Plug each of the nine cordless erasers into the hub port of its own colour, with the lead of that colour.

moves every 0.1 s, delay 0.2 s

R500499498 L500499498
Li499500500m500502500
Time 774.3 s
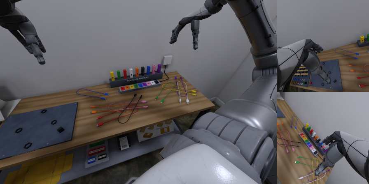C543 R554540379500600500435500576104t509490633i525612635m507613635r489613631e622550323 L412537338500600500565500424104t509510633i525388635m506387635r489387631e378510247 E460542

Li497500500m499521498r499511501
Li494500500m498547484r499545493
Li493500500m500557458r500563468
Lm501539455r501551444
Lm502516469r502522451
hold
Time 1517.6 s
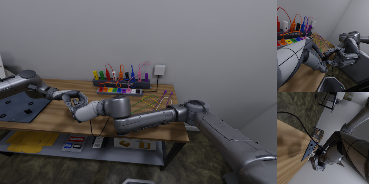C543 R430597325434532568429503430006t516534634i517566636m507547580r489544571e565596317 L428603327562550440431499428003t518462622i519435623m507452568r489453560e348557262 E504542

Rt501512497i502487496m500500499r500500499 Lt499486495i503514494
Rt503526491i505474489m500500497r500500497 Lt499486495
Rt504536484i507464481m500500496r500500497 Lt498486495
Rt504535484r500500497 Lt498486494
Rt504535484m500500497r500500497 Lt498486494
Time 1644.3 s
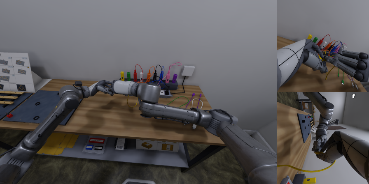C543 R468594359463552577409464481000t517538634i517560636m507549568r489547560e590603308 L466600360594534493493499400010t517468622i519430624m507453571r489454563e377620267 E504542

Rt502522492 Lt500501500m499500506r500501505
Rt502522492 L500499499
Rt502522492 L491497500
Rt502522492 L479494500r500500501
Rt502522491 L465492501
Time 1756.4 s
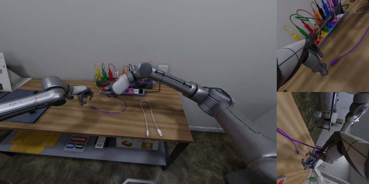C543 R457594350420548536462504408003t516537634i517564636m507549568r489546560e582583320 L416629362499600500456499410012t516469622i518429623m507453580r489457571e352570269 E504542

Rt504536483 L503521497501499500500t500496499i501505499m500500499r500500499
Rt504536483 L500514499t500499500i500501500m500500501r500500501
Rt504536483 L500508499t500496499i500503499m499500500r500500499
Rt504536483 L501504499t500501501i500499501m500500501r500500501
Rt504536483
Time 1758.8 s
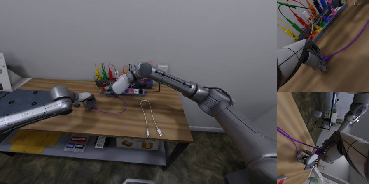C543 R457594351420548536461504408003t516537634i517564636m507549568r489546560e583583320 L418638361500600500458500409000t518460622i520438623m507453574r489457566e353576268 E504542

R521526517497516499500t504536483 L505467499496496492500t500490497m500500497r500499497
R521527519497519499500t504536483 L505471499494493487500t500490497m500500497
R518524520497520498500t504536483 L505474499494492484500t500490496m500499498r500499498
R514519518497520498500t504536483 L505478499494492483500t500490496m500499498
R512515517497520499500t504536483 L505480499494491483500t500490496m500499499r500498499
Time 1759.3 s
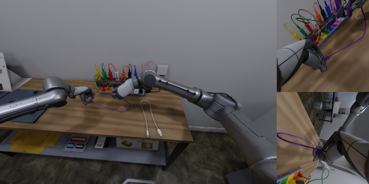C543 R465606360431552551440501420003t516537634i517564636m507549568r489546560e591588315 L420624360512599495464500407000t518460622i520438623m507453569r489455562e351567268 E504542

R510513516497520499500t504536483 L506481498495491484500t500490496m500499499
R508511516497520499500t504536483 L508482498496492483500t500490496
R506510516497520499500t504536483 L508484497496492483500t500490496e497495493
R506508516497520499500t504536483 L508485497497491483500t500491497
R505507516497520499500t504536483 L509486497497491483500t500491497
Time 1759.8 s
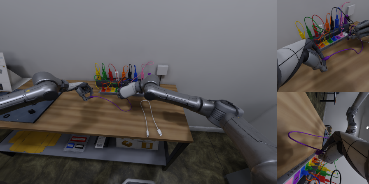C543 R471614370454557568417498445003t516537634i517564636m507549568r489546560e591597311 L424614360542590491478500402000t518460622i520438623m507451568r489453560e349563264 E504542

R504505516497521498500t504536483 L510486497498492483500t500490496i501510496
R503505516497521498500t504536483 L511487496498492482500t500490496
R502504517497521498500t504536483 L512487496499491482500t500490496
R501504516497519499500t504536483 L513487496499491482500t500490496
R501502514498517499500t504536483 L515488495500492483500t500490496
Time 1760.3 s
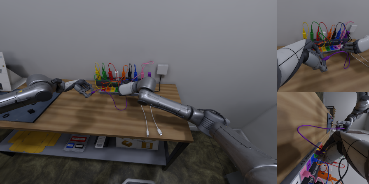C543 R475617379481563575403498477003t516537634i517564636m507549568r489546560e580608308 L430605359569573495493500400000t518460622i519438623m507451568r489453560e348563259 E504542

R501501512498515499500t504536483 L517488495501492483500t500490496
R501501511498514498500t504536483 L520488494501492482500t500490496
R501501514499511499500t504536483 L519488495501492483500t500490496
R502502519499506499500t504536483 L518489495501493486500t500490496
R503503522t504536483 L515492496502495490500t500490496
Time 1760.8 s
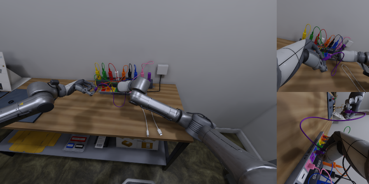C543 R476619386503567574400500504003t516537634i517564636m507549568r489546560e569611307 L439598358587548507508500400000t518460622i519438623m507451568r489453560e350581253 E504542

R503503521t504536483 L513494497502496492500t500490496
R502502514t504536483 L509496497501497495500t500490496
R501500506t504536483 L505496498500499497500t500490496i502510495
Rt504536483 Lt500490496
Rt504536483 L501499499t500490496
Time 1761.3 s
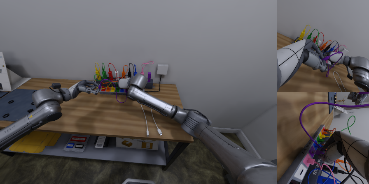C543 R476621396506567574400501507003t516537634i517564636m507549568r489546560e567608310 L445595357593535515516500401000t518460622i519438623m507451568r489453560e356597251 E504542

Rt504536483 Lt500491496
Rt504536483 Lt500491496
Rt504536483 Lt500490496
Rt504536483 L502499498t500490496
Rt504536483 Lt500490496
Rt504536483 Lt500490496
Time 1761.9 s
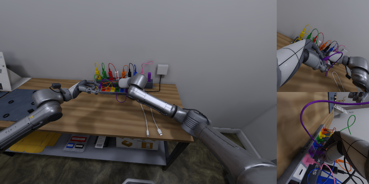C543 R476621396506567574400500507003t516537634i517564636m507549568r489546560e567608310 L445595357593534515516500401000t518460622i519438623m507451568r489453560e356597251 E504542

Rt504536483 Lt500490496
R501499499t504536483 Lt500490496
Rt504536483 Lt500490496
R501502498502501501500t504536483 L501499499t499490497
R502504498503501502500t504536483 Lt499490497
R501505498t504536483 Lt499490496
R501503499t504536483 Lt499490496
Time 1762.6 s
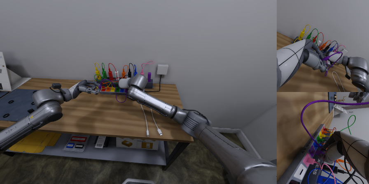C543 R477622396505566575400499508003t516537634i517564636m507549568r489546560e567610309 L445595357593534515516500401000t518460622i519438623m507451568r489453560e356597251 E504542

R501503499501500500500t504536483 Lt499490496
R501502499t504536483 Lt499490496
R501503499t504536483 Lt499490496
R501504499t504536483 Lt499490496
R501504499t504536483 Lt499490496
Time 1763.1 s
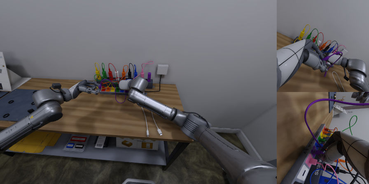C543 R477624396505565576400498508003t516537634i517564636m507549568r489546560e567612308 L445595357593534515516500401000t518460622i519438623m507451568r489453560e356597251 E504542

Rt504536483 Lt499490496
R501503499t504536483 Lt499490496
Rt504536483 Lt499490496
Rt504536483 Lt499490496
R501504499499501499500t504536483 Lt499490496
R501506499499501498500t504536483 Lt499490496
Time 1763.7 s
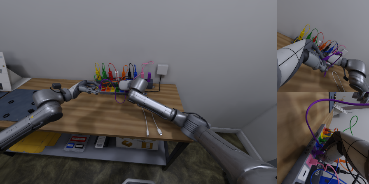C543 R476624396505565576400498508003t516537634i517564636m507549568r489546560e567612308 L445595357593534515516500401000t518460622i519438623m507451568r489453560e356597251 E504542

R501508500t504536483 Lt499490496
R502509500t504536483 Lt499490496
R502510500t504536483 Lt499491497
R503511500t504536483 Lt499491497
R503511500499501499500t504536483 Lt499490496
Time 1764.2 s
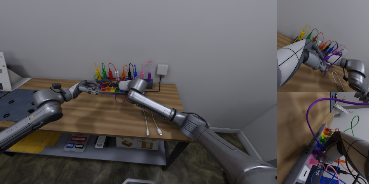C543 R476625396507564576400500509003t516537634i517564636m507549568r489546560e566612308 L445595357593534515516500401000t518460622i519438623m507451568r489453560e356597252 E504542

R502510500t504536483 Lt499490496
Rt504536483 Lt499490496
Rt504536483 Lt499490496
R502507500t504536483 Lt499490496
R502505500t504536483 Lt499490496
R502504500t504536483 Lt499490496
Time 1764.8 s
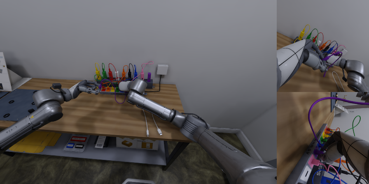C543 R477626396507564576400500509003t516537634i517564636m507549568r489546560e566613308 L445595357593534515516500401000t518460622i519438623m507451568r489453560e356597252 E504542

Rt504536483 Lt498491496
Rt504536483 Lt498491497
Rt504536483 Lt498490497
Rt504535483 Lt498490497
R501502499t503527488i506470486m500500502r500499502 Lt498490496
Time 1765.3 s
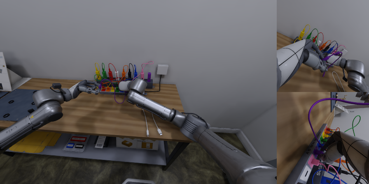C543 R477626396507565576400500509003t516537634i517564636m507549568r489546560e566612308 L445595357593534515516500401000t518460622i519438623m507451568r489453560e356597251 E504542

R501500498t500509496i502489495m500498507r500498506 Lt498490496i502510495
R501499498t499495500i500505499m500499507r500498507 Lt498490496
R501499497t499493500i499508499m499499509r500499506 Lt498490496
R502497494t499493501i499508500m499500506r500499507 Lt498490496
R502495491i499507501m499499505r500499506 Lt498490496
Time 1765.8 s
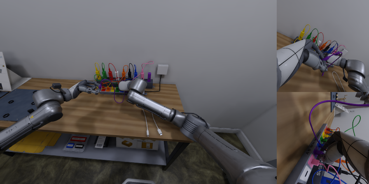C543 R477626395508565576400501509006t516534634i517566635m507547575r489544566e566612307 L445595357593534515516500401000t518460622i519438623m507451568r489453560e356597251 E504542

R504491487t499496501m500500502r500500503 Lt498490496
R506487480t499496500i500499500r500500499 Lt498490496
R510479470t500499500r500500499 Lt498490496
R512473461t500501500 Lt498490496
R512469456 Lt498490496
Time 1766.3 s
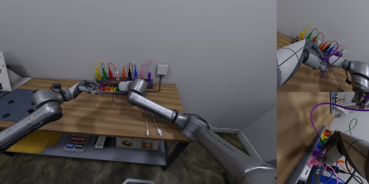C543 R478622389508565576400501509015t515528634i516573636m507547581r489543572e570614305 L445595357593534515516500401000t518460622i519438623m507451568r489453560e356597251 E504542

R511468455 Lt498490496
R508467455500499500500 Lt498490496
R505467455500499501500 Lt498490496
R501466455499496503500 Lt498490496
R497465455499493505500 Lt498490496
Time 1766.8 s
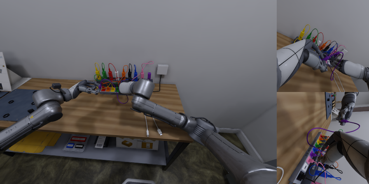C543 R483606367506564576400500508014t515529634i516572635m507547581r489543572e576614304 L445595357593534515516500401000t518460622i519438623m507451568r489453560e356597251 E504542

R491466457500490507500 Lt498490496
R485466460500488509500 Lt498490496
R478469467500486510500e490498503 Lt498490496
R472472475500484511500e488499503 Lt498490496
R468478487501483511500e488499502 Lt498490496
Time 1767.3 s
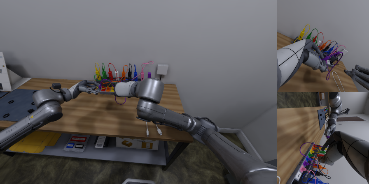C543 R478590346488564576401489493014t515529634i516572635m507547581r489543572e574613305 L445595357593534515516500401000t518460622i519438623m507451568r489453560e356597251 E504542

R466484498501484511500 Lt498490496
R464493510500484511500 Lt498490496
R464501519500485511500 Lt498490496
R469507523501489508500 Lt498490496
R475511522501495505500e498490508 Lt498490496
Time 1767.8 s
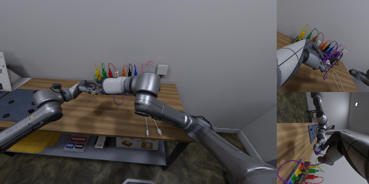C543 R460582344456559568410472467014t515529634i516572635m507547581r489543572e569612307 L445595357593535515516500401000t518460622i519438623m507451568r489453560e356597251 E504542

R482512518e499489508 Lt498490497
R488511514 Lt498490497
R492508510 Lt498490496
R495506507e500494505 Lt498490496
R498503504 Lt498490496
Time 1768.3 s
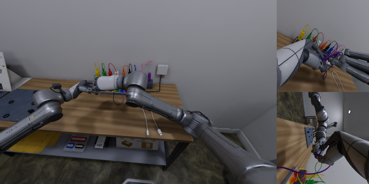C543 R448588354448556565414467461014t515529634i516572635m507547581r489543572e567609309 L445595357593535515516500401000t518460622i519438623m507451568r489453560e356597251 E504542

Lt498490496
Lt498490496
Lt498490496
Lt498490496
Lt498490496
R500499500t501503500i500497500 Lt498490496
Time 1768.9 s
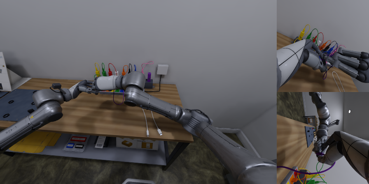C543 R447589355448556565414467460014t515530634i516572635m507547581r489543572e568607310 L445595357593534515516500401000t518460622i519438623m507451568r489453560e356597251 E504542

R500499501501500502500t501505500i500495500 Lt498490496
R500499502501500503500t501505500i500495500 Lt498490496
Rt501505500i501495500 Lt498490496
Rt501505500i501495500 Lt498490496
Rt501504500i501495500 Lt498490496
Rt500500499i500495500 Lt498490496
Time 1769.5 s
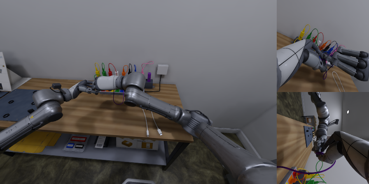C543 R447589356447554565415465460003t516536635i517565636m507547581r489543572e568608310 L445595357593534515516500401000t518460622i519438623m507451568r489453560e356597251 E504542

Rt500501500i500498500 Lt498490496
Rt501509497i501492497m500500498r500500499 Lt498490496
Rt502519494i503485494m500500496r500500497 Lt498490496
Rt503524491i504479491 Lt498490496
Rt502523492m500500497r500500497 Lt498490496
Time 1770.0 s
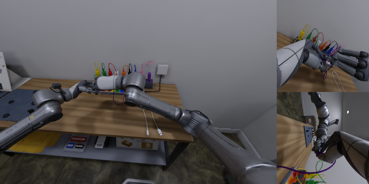C543 R447589356447554566415465460000t517539634i519561635m507547578r489543569e568608310 L445595357593534515516500401000t518460622i519438623m507451568r489453560e356597251 E504542

Rt502522492i500478490m500500497r500500497 Lt498490496
Rt502521492i496479490m500500497r500500497 Lt498489496
Rt502521492i493480491m500500497r500500497 Lt498489496i502510495
Rt502520492i489483492m500500497r500501497 Lt498488495i501507497
Rt502520492m500500497r500501497 Lt498487495
